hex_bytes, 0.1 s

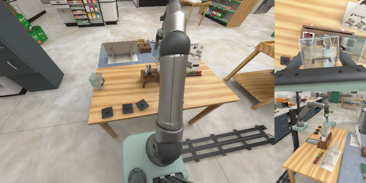R 184 345 687, -4 99 14, 93 -2 38, 90. Base. Camera 741, 0 80 60, 100 0 0

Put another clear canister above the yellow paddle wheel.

8158CB84E7E581F8DA46B800800800
